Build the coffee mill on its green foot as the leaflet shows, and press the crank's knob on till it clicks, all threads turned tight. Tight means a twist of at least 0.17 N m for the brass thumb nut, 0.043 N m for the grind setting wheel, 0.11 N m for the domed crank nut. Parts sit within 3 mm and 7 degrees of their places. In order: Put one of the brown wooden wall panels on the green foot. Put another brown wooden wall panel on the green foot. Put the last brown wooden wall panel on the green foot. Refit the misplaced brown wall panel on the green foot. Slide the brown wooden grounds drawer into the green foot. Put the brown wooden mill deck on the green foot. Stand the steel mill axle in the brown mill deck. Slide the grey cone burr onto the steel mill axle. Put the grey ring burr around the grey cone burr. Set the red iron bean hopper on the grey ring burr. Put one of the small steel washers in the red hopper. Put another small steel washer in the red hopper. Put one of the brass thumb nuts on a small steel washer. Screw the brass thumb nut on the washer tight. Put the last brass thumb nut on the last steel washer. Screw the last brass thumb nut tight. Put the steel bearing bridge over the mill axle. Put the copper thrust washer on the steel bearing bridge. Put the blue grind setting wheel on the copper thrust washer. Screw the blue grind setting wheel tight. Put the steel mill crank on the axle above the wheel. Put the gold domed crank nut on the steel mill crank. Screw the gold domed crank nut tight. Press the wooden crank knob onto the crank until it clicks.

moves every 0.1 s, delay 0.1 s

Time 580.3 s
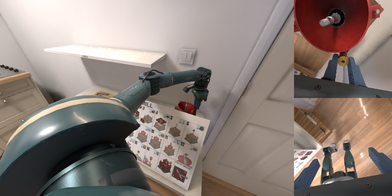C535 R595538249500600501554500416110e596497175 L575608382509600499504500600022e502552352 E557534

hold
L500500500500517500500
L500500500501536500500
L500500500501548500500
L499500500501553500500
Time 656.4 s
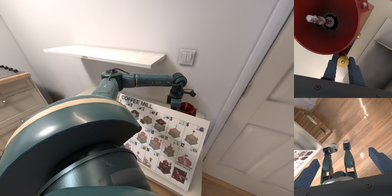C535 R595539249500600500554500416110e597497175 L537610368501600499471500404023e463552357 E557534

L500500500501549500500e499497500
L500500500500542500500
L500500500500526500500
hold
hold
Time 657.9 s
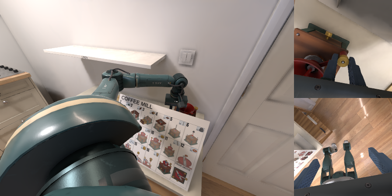C535 R595539249500600501554500416110e597498174 L537611368499600501403499523024e463552357 E557534

hold
L500500500500501500510
L500500500500501500506
hold
hold
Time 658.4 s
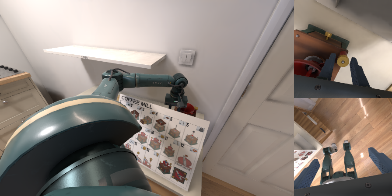C535 R595539249500600501554500416110e597498174 L537611368499600501403499524032e463552357 E557534

hold
hold
L500490500
L500480500
L500474500501499500500
L500475501502497500500
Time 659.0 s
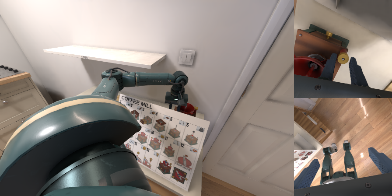C535 R595539249500600500554500416110e597498174 L537607368499600501403499525030e463551357 E557534

L499481506505491499500
L498487511509485498495
L496495516513480496500
L493503521516478495500
L485516527518479496500
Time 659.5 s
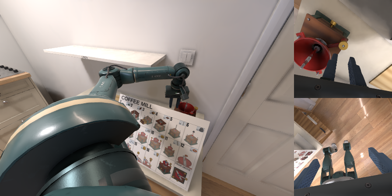C535 R595539249500600500554500416110e597498174 L536598372501599514400500504025e461548357 E557534

L478526531518481497500
L473532533514482498500
L470533533508483498500
L466530533502482497500
L464526533497480496500
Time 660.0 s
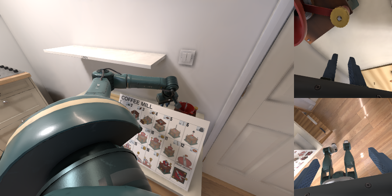C535 R595539249500600501554500416110e597498174 L524611388496591540405509470025e453551355 E557534

L463522533493477495500
L463520533491476493500
L463517533489476492500
L462514533488477491500
L462512532488478490500
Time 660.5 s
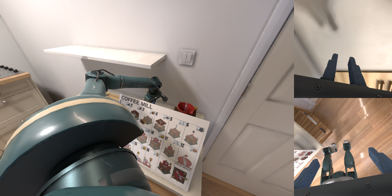C535 R595539249500600501554500416110e597498174 L504623406491596525427511432025e447551353 E557534

L460509531488478491500e505501502
L459504529488477494500
L460499526489478497500
L466497520493484500500
L473496515496491501500
